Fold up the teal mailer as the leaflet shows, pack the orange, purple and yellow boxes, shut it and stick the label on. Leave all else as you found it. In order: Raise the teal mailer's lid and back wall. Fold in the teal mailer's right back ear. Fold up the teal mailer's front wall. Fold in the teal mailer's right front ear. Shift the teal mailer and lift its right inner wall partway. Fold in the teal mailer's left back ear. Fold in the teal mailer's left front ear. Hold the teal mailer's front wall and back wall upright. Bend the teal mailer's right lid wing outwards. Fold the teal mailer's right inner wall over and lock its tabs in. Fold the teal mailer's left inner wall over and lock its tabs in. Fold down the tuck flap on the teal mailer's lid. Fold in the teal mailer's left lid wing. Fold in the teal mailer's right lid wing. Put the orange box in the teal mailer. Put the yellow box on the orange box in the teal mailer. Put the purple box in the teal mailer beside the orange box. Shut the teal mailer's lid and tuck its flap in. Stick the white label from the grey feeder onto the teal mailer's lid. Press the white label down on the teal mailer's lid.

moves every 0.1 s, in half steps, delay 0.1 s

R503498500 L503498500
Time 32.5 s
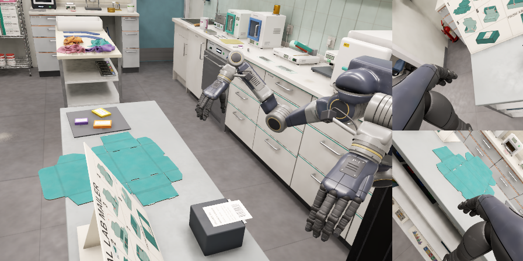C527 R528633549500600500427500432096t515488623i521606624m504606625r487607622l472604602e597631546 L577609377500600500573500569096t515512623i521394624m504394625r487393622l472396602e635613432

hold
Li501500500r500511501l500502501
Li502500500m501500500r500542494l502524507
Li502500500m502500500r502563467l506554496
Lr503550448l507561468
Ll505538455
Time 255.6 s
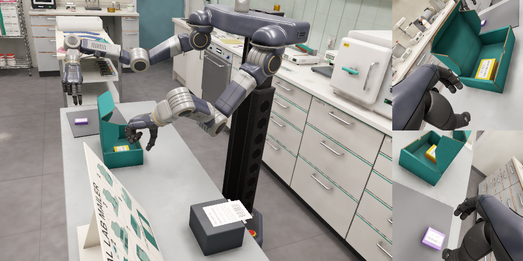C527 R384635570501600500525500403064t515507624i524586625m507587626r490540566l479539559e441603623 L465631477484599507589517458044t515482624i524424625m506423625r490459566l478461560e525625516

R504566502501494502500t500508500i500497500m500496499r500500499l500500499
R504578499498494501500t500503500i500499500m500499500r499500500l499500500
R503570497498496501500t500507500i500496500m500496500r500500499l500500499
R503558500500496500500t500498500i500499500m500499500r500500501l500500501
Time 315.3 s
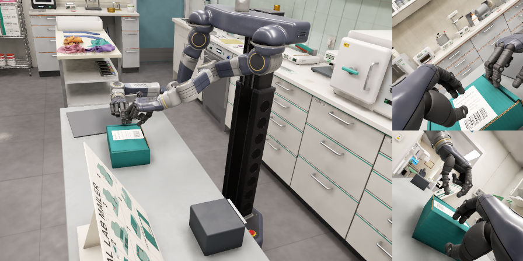C527 R437651549521569431520428434044t515517625i523576625m506577625r491540566l478539559e485644634 L451635525459591504591540511020t515471625i524436625m506435626r490459566l479461560e524603595

R504514499 L465506491494512468500
R503514500 L463508488494512468500
R503518500m500498500 L458512486495512470500
R503522497i500497500 L456516486495512470500
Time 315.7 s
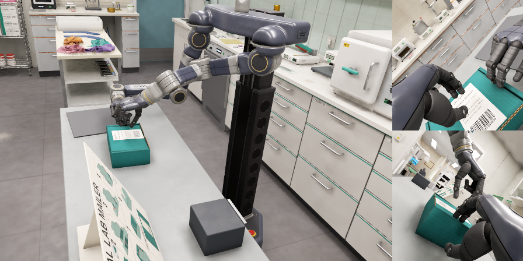C527 R437653549520569430520427434048t515517625i524579625m506580626r491540566l478539559e486644633 L444637523483598502599517501020t515471625i524436625m506435626r490459566l479461560e514598587

R503524497i500495500m500494500 L458516486495512470500e464478452
R505522496i500493500m500491500 L475508490497506481500
Ri500491499m500489499 L493502495
Ri499489499m499487499
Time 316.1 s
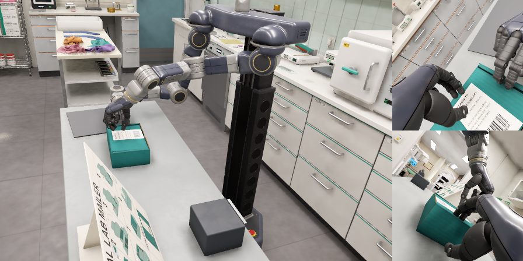C527 R437654549520567429520426436051t515517625i524582626m507584626r491540566l478539559e486644633 L437640520501600500600499494020t515471625i524436625m506435626r490459566l479461560e506594577

Ri499488499m499486499
Ri499488499m499485499
Ri499487499m499484498
Ri499487499m499483498
Ri499486499m499482498 L499504498
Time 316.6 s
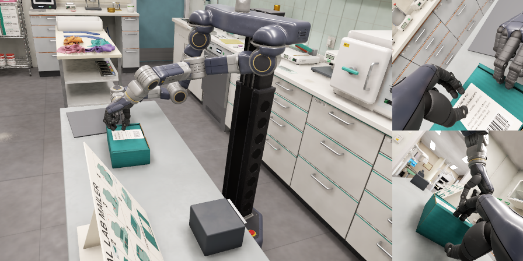C527 R437653549520567429520426436049t515517625i524580626m506582626r491540566l478539559e486644633 L437640520500600500600500495020t515471625i524436625m506435626r490459566l479461560e507595578

Ri499486498m499482497 L496518498
Ri499486498m499481497 L495528497
Ri499486498m500481497 L495532497
Ri499485498m500480497 L502526499
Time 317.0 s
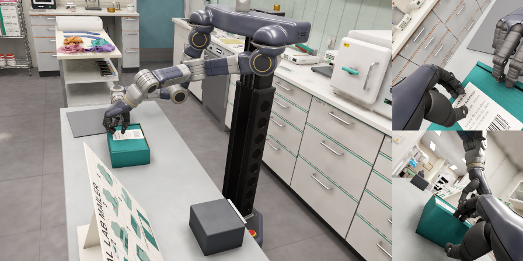C527 R437653548520567428520426436048t515517625i524579626m506581626r491540566l478539559e486644633 L436644520500600500600500495020t515471625i524436625m506435626r490459566l479461560e507596577

Rm499480496 L518516505
Rm499479496 L536516511
Ri498485497m499479495 L544516514
Rm499479495 L544516514i500501500e519508528
